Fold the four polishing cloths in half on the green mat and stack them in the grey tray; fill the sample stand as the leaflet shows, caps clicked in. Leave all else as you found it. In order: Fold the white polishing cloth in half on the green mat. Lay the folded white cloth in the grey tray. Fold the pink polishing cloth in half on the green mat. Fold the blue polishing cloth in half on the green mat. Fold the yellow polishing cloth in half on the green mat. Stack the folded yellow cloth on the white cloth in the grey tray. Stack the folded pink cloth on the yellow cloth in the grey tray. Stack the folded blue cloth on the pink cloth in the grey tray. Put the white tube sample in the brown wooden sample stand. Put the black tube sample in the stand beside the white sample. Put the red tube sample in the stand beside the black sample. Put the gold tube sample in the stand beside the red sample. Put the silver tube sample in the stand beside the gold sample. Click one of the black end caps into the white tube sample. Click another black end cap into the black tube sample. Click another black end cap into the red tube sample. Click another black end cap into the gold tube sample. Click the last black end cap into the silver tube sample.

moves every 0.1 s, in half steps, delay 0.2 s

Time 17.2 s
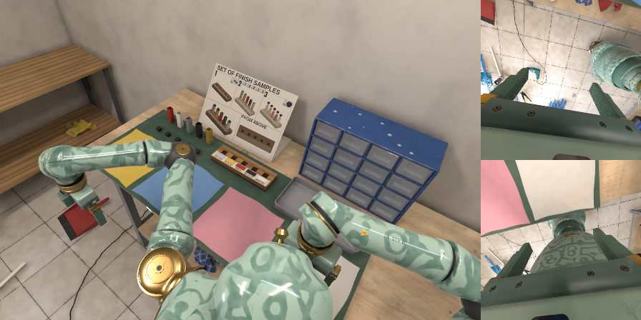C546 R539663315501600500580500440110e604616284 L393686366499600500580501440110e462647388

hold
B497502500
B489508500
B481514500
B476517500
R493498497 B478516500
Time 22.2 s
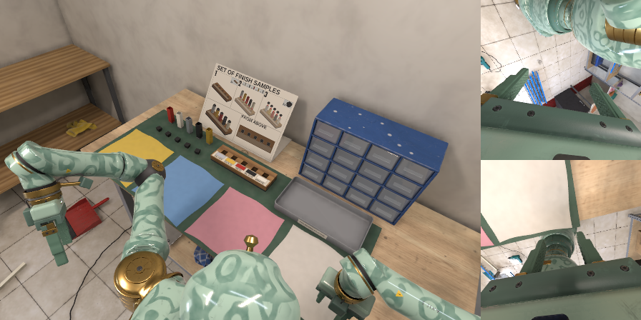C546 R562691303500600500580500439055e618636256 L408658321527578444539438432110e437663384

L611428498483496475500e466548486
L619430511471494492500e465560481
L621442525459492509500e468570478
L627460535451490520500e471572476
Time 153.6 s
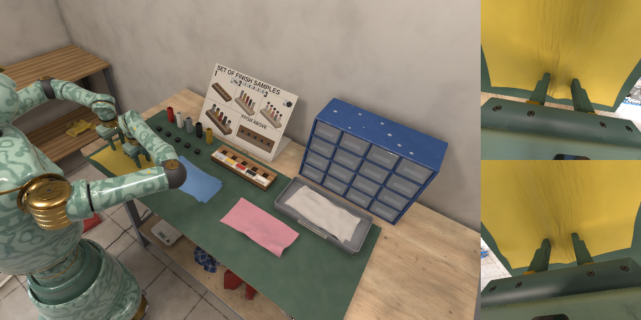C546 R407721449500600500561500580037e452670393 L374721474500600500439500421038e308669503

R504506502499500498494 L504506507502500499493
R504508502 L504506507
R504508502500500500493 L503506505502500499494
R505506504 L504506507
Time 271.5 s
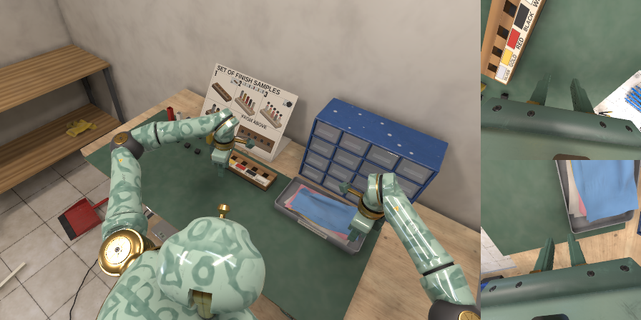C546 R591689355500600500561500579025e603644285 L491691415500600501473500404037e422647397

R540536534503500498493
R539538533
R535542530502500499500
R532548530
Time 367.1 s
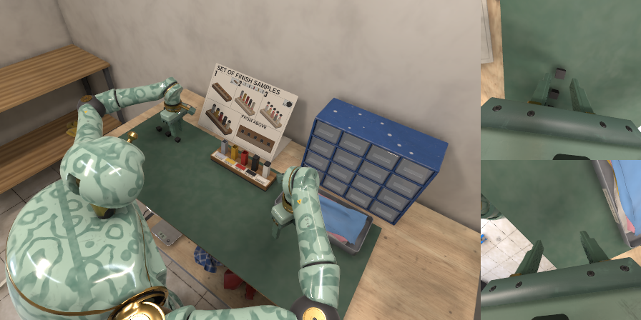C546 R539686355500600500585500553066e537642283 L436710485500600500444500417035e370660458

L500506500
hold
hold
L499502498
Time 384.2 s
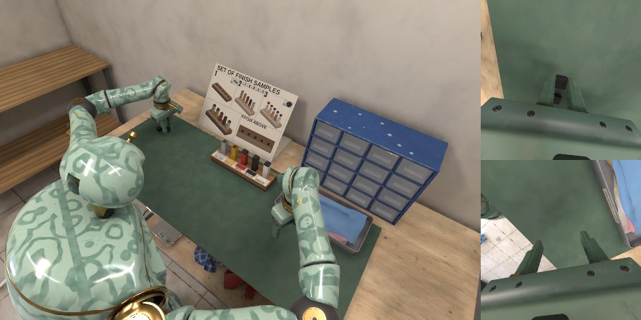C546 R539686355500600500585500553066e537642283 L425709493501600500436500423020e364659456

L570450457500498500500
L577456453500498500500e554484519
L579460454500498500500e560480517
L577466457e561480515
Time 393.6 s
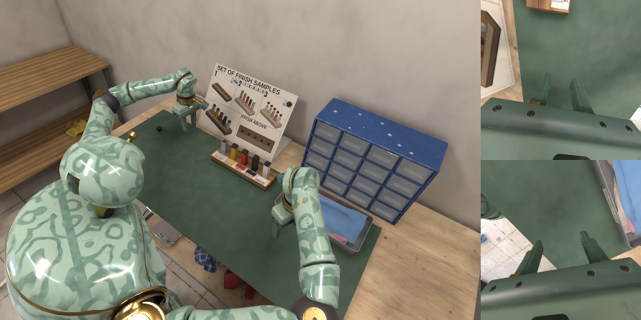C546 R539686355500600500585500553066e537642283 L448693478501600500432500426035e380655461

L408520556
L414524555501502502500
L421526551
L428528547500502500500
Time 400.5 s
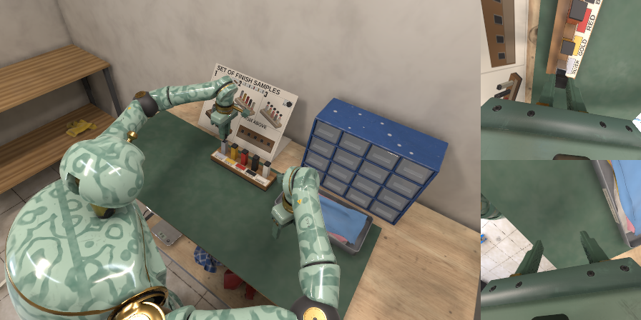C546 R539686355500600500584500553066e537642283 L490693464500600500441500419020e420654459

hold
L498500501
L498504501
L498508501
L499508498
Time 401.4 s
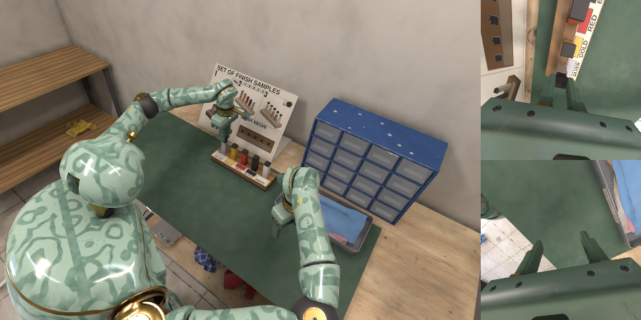C546 R539686355500600500585500553066e537642283 L490695463500600500441500419020e420655459

L500502500
L499504498
L499504498
L499504498
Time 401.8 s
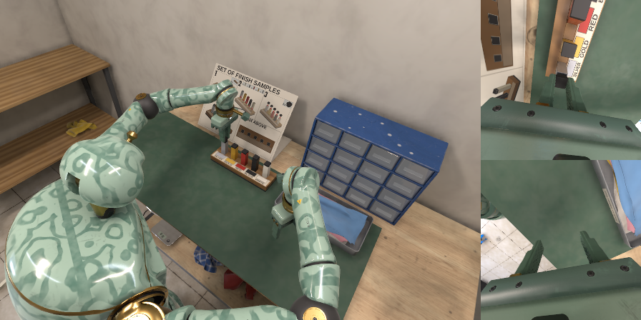C546 R539686355500600500585500553066e537642283 L490696464500600500441500419020e420655459

L500504500
L500504500
L500504500
hold
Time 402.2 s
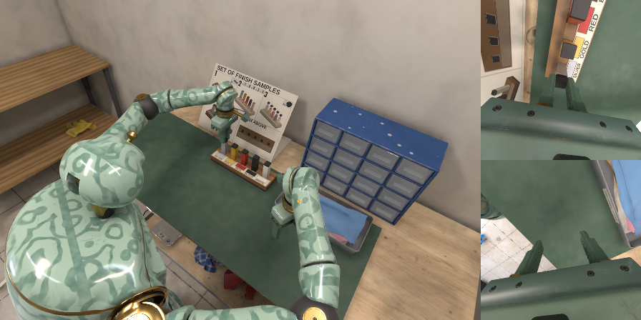C546 R539686355500600500585500553066e537642283 L490697464500600500441500419020e420656459

L499502498
L497504499
hold
L500500500
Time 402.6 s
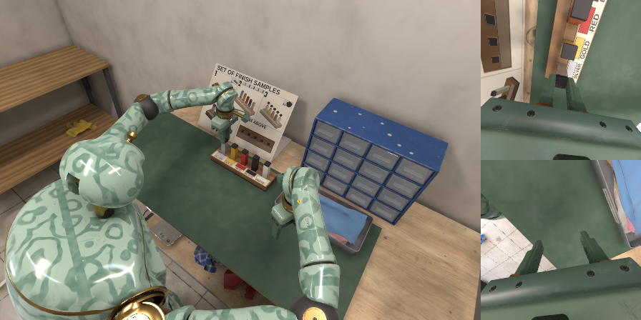C546 R539686355500600500585500553066e537642283 L490698463500600500441500419020e419656459

L500500500
hold
hold
hold
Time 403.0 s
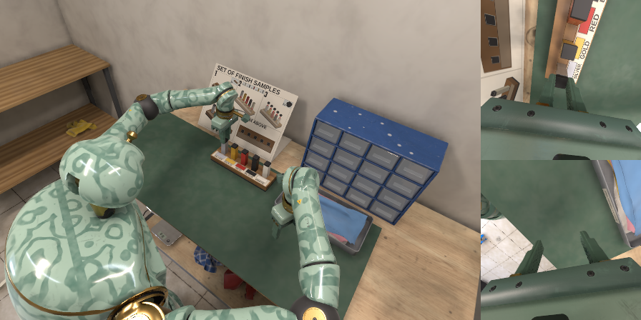C546 R539686355500600500585500553066e537642283 L490698464500600500441500419020e420656459

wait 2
L497506499
L497510499
L498516501
L500522500
L500526500
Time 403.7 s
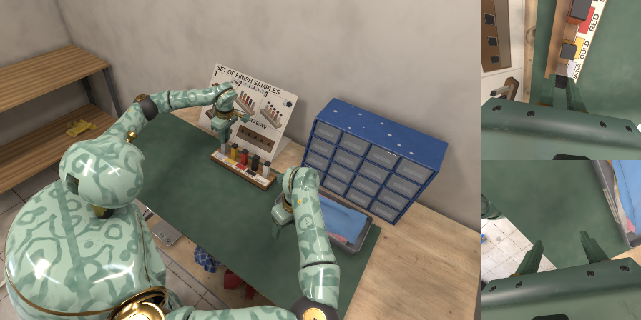C546 R539686354500600500585500553066e537642283 L490698463501600500441500419020e419657459

L498530501
L499532503
L499534503
hold
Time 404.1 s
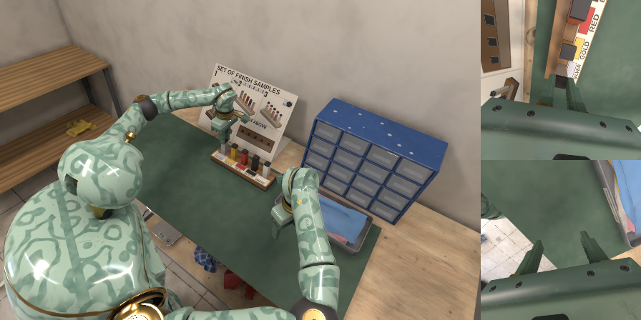C546 R538686354500600500585500553066e537642283 L490698463501600500441501419020e419657459

L497536502
hold
hold
L498534504
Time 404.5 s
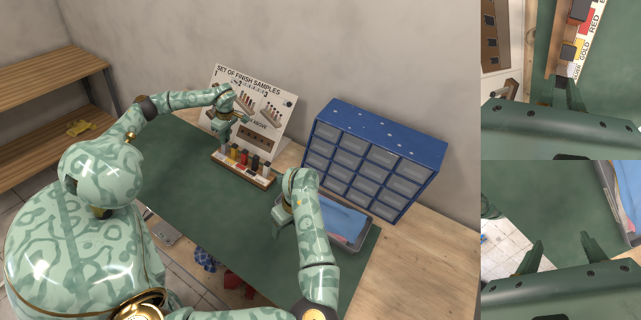C546 R538686354500600500585500553066e537642283 L490699463502600500441501419020e419657459

L499536503
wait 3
L499510503498500501500
L498514504
L497510502
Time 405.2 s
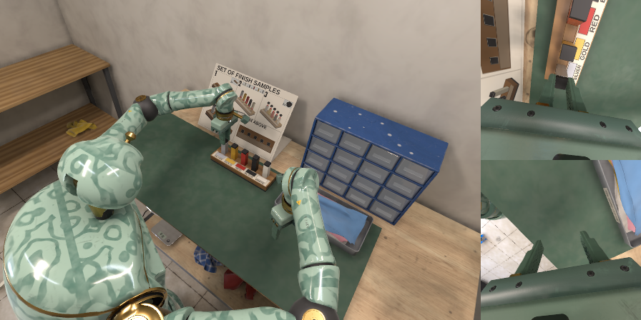C546 R538686354500600500584500553066e537642283 L490699463501600500441501419020e419657459

L496502500
L498496501
L498492501
hold
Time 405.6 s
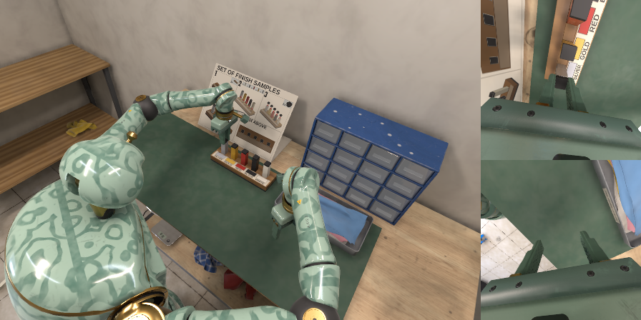C546 R539686354500600500585500553066e537642283 L490699463501600500441500419020e419657459

L499494498
hold
hold
L500502500
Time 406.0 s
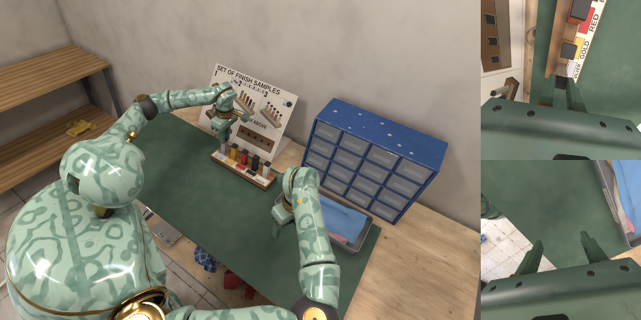C546 R539686355500600500585500553066e537642283 L490697463501600500441500419020e419656459

L500504500
L499506498
L499504498500500500515
hold
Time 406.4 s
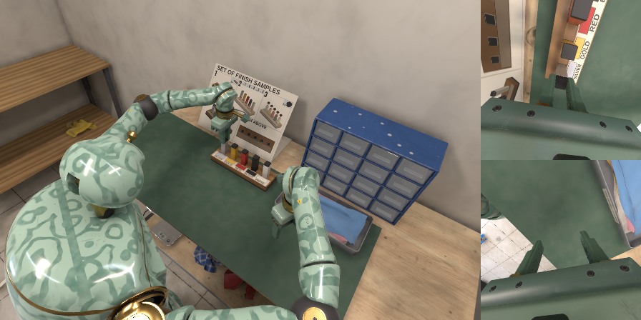C546 R539686355500600500585500553066e537642283 L490698463501600500441500419020e419657459

L498500501
hold
hold
L499500498
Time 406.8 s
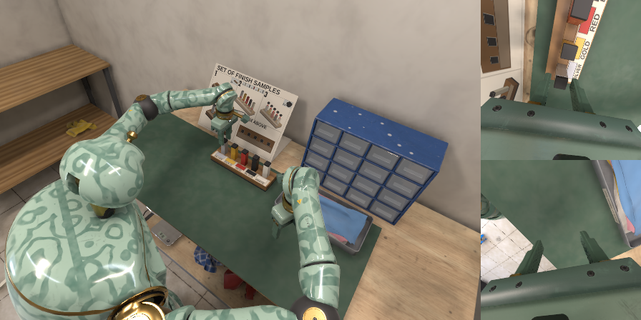C546 R539686355500600500585500553066e537642283 L490698464501600500441500419035e419657459

hold
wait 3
L500486500500500500504
L499472498500500500511
L499456498
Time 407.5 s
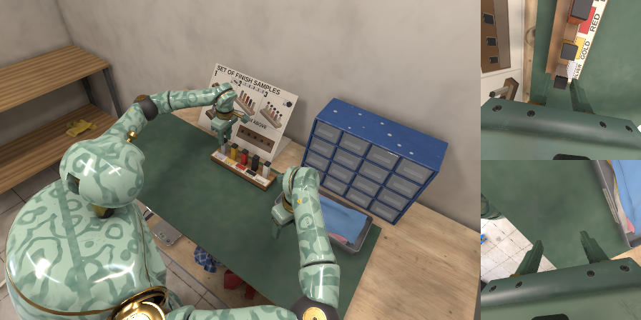C546 R539686355500600500585500553066e537642283 L490698464501600500441500419035e419656459

L496450498500500500508
L488446491
L478450483500500500507
L464454475
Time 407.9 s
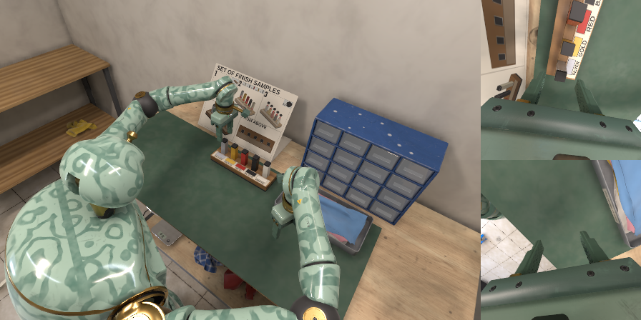C546 R539686355500600500585500553066e537642283 L490690463501600500441500419054e419651458

L451458466500500500507
L439462458
L429468450501500502507
L422478442
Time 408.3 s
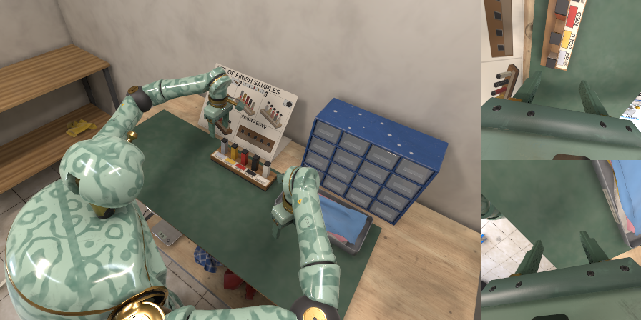C546 R539686355500600500584500553066e537642283 L482680458501600500441500419068e411647460

L422484442
L434490454
L451496466
L474500481
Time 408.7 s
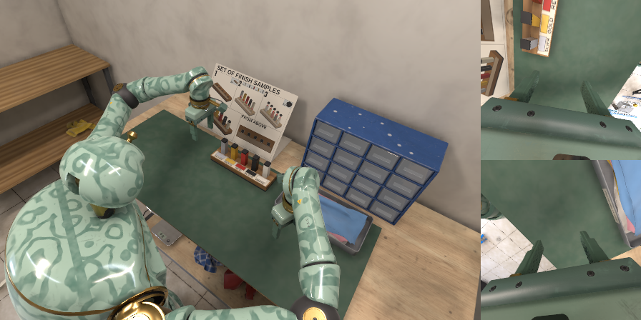C546 R539686355500600500585500553066e537642283 L466676447501600501441501419075e400647461

L491500494498500501503
hold
hold
L499500498
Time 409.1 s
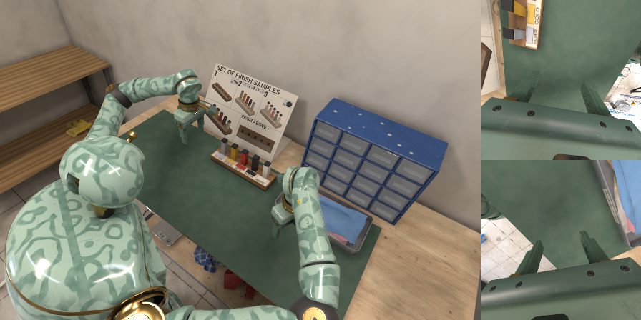C546 R539686355500600500585500553066e537642283 L462676443501600500441500419078e397648461

hold
hold
hold
hold
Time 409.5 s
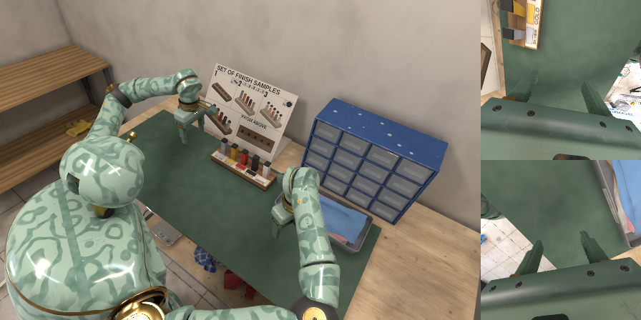C546 R539686355500600500585500553066e537642283 L462676443500600500441500419078e398648461

hold
hold
hold
hold
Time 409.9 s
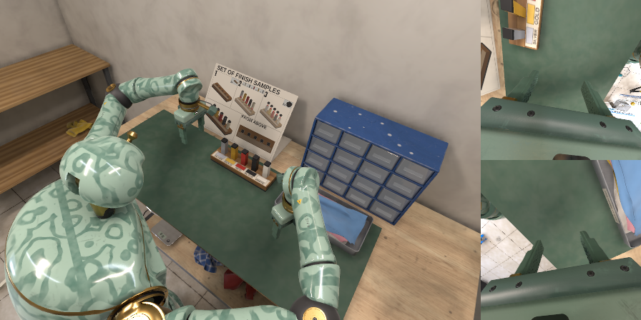C546 R539686355500600500585500553066e537642283 L462676443500600500441500419078e398648461

done
